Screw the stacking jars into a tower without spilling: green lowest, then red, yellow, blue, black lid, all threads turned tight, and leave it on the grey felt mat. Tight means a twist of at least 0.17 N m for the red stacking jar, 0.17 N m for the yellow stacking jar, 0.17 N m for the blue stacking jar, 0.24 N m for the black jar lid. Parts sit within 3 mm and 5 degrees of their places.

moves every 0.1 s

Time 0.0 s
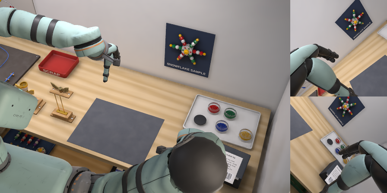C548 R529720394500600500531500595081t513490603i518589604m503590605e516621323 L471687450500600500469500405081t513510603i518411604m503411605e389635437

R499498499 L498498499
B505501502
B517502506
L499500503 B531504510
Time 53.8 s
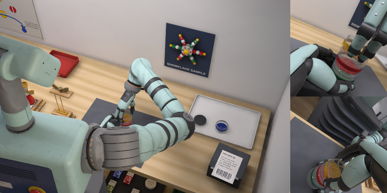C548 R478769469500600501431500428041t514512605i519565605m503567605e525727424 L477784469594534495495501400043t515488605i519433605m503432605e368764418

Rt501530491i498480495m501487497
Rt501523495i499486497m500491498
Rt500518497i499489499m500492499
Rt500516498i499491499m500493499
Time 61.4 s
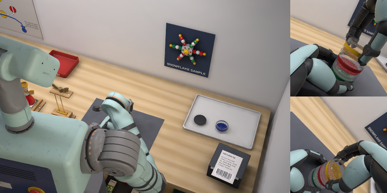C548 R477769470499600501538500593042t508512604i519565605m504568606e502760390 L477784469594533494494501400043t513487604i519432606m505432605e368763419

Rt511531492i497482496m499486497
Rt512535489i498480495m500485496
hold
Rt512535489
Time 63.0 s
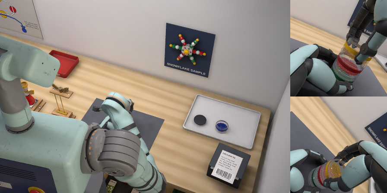C548 R477769470499600501538499593041t513512604i519564605m503567605e502760390 L477784469594533494493501400043t513487604i519432606m505431606e367763419

hold
Rt510530491
hold
R500499499500500500500
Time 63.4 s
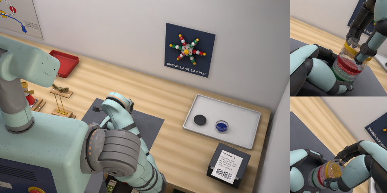C548 R477769470499600501537499593041t513512604i519564605m503567605e502760390 L477784469594533494493501400043t513487604i519432606m505431606e367763419

hold
hold
hold
Rt508526494i498485497m500489498
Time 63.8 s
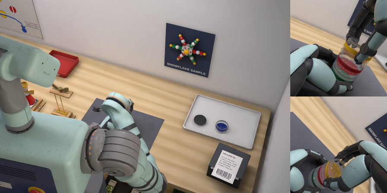C548 R477769470499600501537499593041t514512604i519564605m503567605e502760390 L477784469594533494493501400043t513487604i519432606m505431606e367763419

Rt504511499i499494499m500495499
Rt500499500i500501500m500501500
R501497499
R501487499499501499500t501499500i500502500m500502500
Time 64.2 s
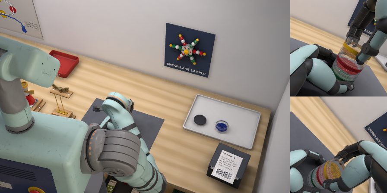C548 R477768469499600501538500593046t514510604i519567605m503569605e502760390 L477784469594534494494501400043t514487604i518432606m505432605e368763419

R504476499t500499500i499501500m500502500
R520475499500498500500t500496500i499503500m500504500
R539480499500496500500t499491500i499509500m500509500e523493499
R552490499500494500500t499490500i499510500m500510500
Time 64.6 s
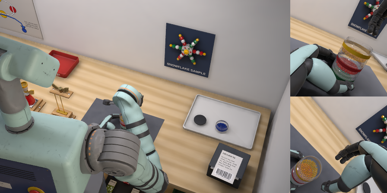C548 R490759469499600501534500594058t513504605i518573605m503576606e503759392 L477784469594534495494501400043t515487604i518432606m505432605e368763418

R559498499500492500500t499494500m500506500
R560503498500491499500m500501500
R560506499500491499500
R559507499500491500500i500501500
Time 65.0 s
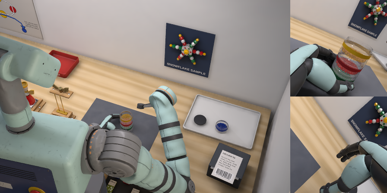C548 R517762468499600500520500598066t513500605i518578605m503579606e522751382 L477784469594534495495501400043t515487604i518432606m505432605e368763418

R559507498500491500500e523485481
R560507498501491499500e517487487
R559507499501491499500e515487492
R559507499500491500500e515486499
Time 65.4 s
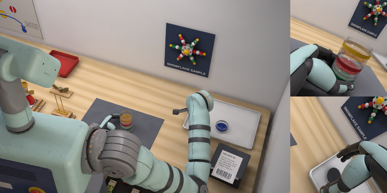C548 R544765467499600500506500600066t512500605i518579605m503579606e531744376 L477784469594534495495501400043t515487604i518432606m505432605e368764418

R559507499500491499500e513486505
R556507499501491499500e512486510
R552506498500491499500e511486514
R540504498500493499500
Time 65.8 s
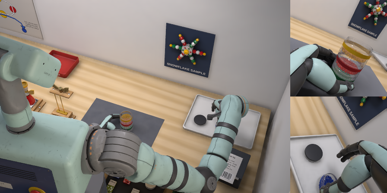C548 R568769466499600500493500600066t513500605i518579605m503579606e537738380 L477784469594534495495501400043t515487604i518432606m505432605e368763418

R526502499500495499500
R512500500
R502499500
hold
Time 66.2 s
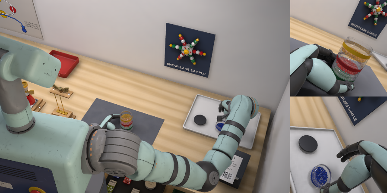C548 R573770466499600500489499599066t513500605i518579605m503579606e539735383 L477784469594534495495501400043t515487604i518432606m505432605e368764418

R498499499500500499500
hold
R499499500
R499506500
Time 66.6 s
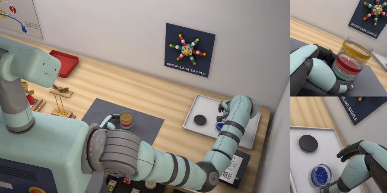C548 R573770466500600500489499599066t513500605i518579605m503579606e539736383 L477784469594534495495501400043t515487604i518432606m504432605e368764418

R498513500499500499500
R498518500
R498520500t500502500i500498500m500498500
R498516499t500508500i500492500m500492500
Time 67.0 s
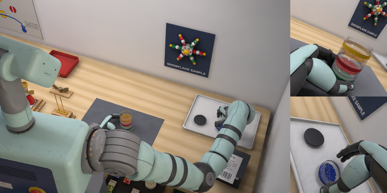C548 R573779466500600500489500599064t513501605i518577605m503578606e537738384 L477784469594534495495501400043t515487604i518432606m505432605e368764418

R499510499t500512500i500488500m500488500
R499504500t500511500i500489500m500488500 Lt501463487
Rt500509500i500496500m500495500
Rt500499500
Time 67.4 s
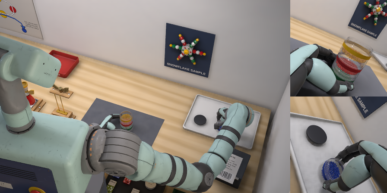C548 R573781466500600500489500599046t513510605i518568606m503568606e536739385 L477784469594534495495501400043t514487604i518433606m505432605e368764418

Rt501513499i500491499m501495499
Rt502528494i500482496m501490497
Rt503538488i499476494m501487496
Rm500487496
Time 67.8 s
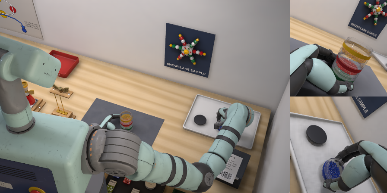C548 R573781466500600500490501599042t513512605i518566605m504567605e536739385 L477784469594534495495501400043t514487604i518433606m505432605e368764418

Rt503538487i499475493m500485496
Rm500484496
Rt503535489i499476494m501485496
Rt502530492i499480495m501487497
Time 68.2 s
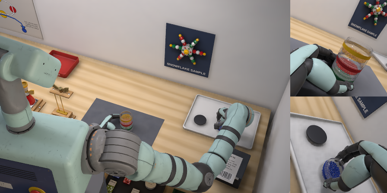C548 R573781466500600500490501599042t513512605i518566605m503566605e536739385 L477784469594534495495501400043t514487604i518433606m505432605e368764418

Rt502524495i499484497m501490498
Rt501519496i499487498m500491498
Rt501516498i499489499m500493499
R499495499t501514498i499491499
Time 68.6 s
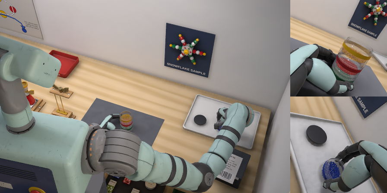C548 R573781466500600499490501599043t513510605i518566605m503566606e536739385 L477784469594534495495501400043t514487604i518433606m505432605e368764418

R499486499t501520497i499487498m501492498
R496475500500497500500t502530493i499482496m501489497
R486465500500489500500t503536489i499477494m501486496
R472462500500479500500t503538488i500476493
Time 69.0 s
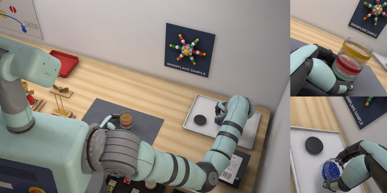C548 R569769466501600500478501598042t513511605i517565605m503566605e538736383 L477784469594534495495501400043t514487604i518433606m505432605e368764418

R453472500500467500500t503537488m500486496e504494504
R439483500500459501500t503535489i499477494e499499509
R435488500500456501500t502532491i498480495m500488497e499498513
R434489500499455501500t502527493i499483496m501489497e499496519
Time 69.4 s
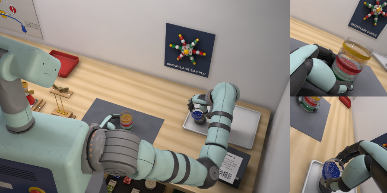C548 R543762467502600500426501567042t513511605i518565605m503566605e539734386 L477784469594534495495501400043t514487604i518433606m505432605e368763418

R433490500499455501500t501522495i500486497m501491498
R433490500499455502500t501519497i500489498m501492498
R434489500499455502500t501518497i499490498m500493498
R434489500499455501500t501520497i499489498
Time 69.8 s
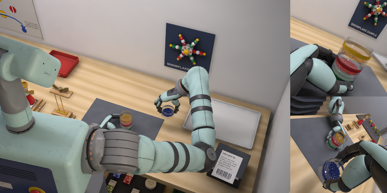C548 R514758468501600500400501506043t513510604i518565605m503566605e538731397 L477784469594534495495501400043t514487604i518433606m505432605e368763418

R433491500499456501500t502524496i499487498m500492499e485493542
R434494500499456501500t503532492i499481496m500488498e479495545
R438499500500456501500t503538488i499476494m501486496e475492546
R445503500500459501500t503537489i499476494e477486542
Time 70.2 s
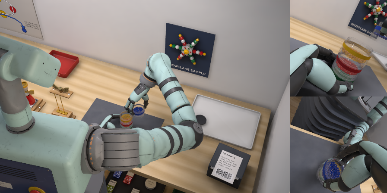C548 R487758468501600500418501443042t513511605i518565605m503566606e531728416 L477784469594534495495501400043t514487604i518433606m505432605e368764418

R459504500500467501500t503535489i499478494e482483534
R475504500500477501500t503533491i499480495m500488497e487488523
R488501499500489501500t502529493i499483496m500489497e492495511
Rt502525495i499485497m500491498e497499503
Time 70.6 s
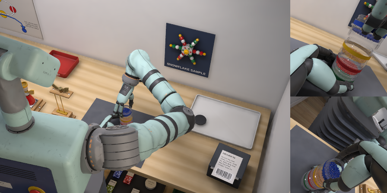C548 R478759468500600500438500422042t513511605i518565605m503566606e525723427 L477784469594534495495501400043t514487604i518433606m505432605e368763418

Rt501521496i499488498m500492498
Rt501518497i499490498m501493498
Rt501517498m501494499
Rt501519497i500488498m501493498
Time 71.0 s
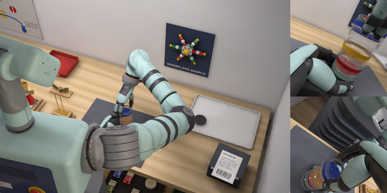C548 R478759468500600500437500422043t513510605i518565605m503566606e525723426 L477784469594534495495501400043t514487604i518433606m505432605e368763418

Rt502528493i500483496m500490497
Rt503537488i499477494m500486496
Rt503539487i499476493
Rm501486496
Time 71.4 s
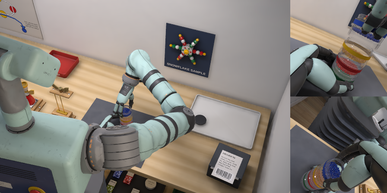C548 R478759468500600500437500422042t513511605i518565605m503566605e525723426 L477784469594534495495501400043t514487604i518433606m505432605e368763418

Rt502536489i499477494
Rt502532491i499480495m501488497
Rt501526494i499484497m500490498
Rt501520496i499488498m500492498
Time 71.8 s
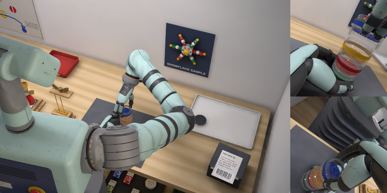C548 R478759468500600500437500422042t513511605i518565605m503566606e525723426 L477784469594534495495501400043t514487604i518433606m505432605e368763418

Rt500517498i499490499m501493499
Rt500514498i499491499m501494499
Rt500516498i499490499m501493499
Rt501524495i499486497m500491498
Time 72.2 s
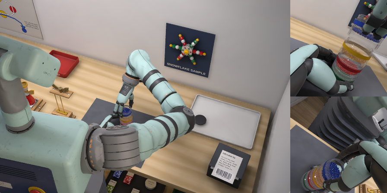C548 R478759468500600500437500422043t513510605i518565605m503566606e525723426 L477784469594534495495501400043t514487604i518433606m505432605e368763418

Rt503533491i499480495m500488497
Rt503538488i499477494m500486496
Rm501486496
Rt503535489
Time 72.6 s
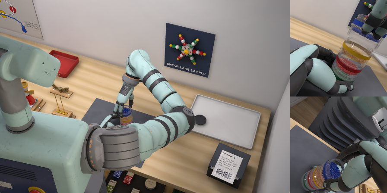C548 R478759468500600500437500422042t513511604i517565605m503566606e525723426 L477784469594534495495501400043t514487604i518433606m505432605e368763418

Rt503533491i500479495m501487497
Rt502528493i500482496m501489497
Rt502524495i499485497m501490498
Rt501519497i499489498m500492498
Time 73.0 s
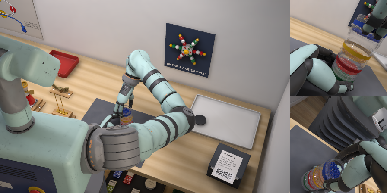C548 R478759468500600500437500422042t513511605i518565605m503566606e525723426 L477784469594534495495501400043t514487604i518433606m505432605e368763418

Rt501516497i499490498m500493498
Rt501515498i499492499m500494499
Rt501518497i499490498m501493498
Rt502528494i499484497m501490498
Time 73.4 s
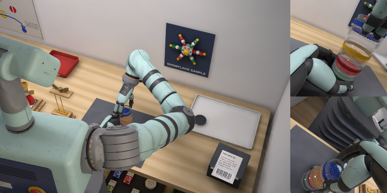C548 R478759468500600500437500422043t513510604i517565605m503566606e525723426 L477784469594534495495501400043t514487604i518433606m505432605e368763418

Rt503537489i499477494m501486496
Rt503539488i499476494
Rm500485496
Rt503536489i500477494m500486496
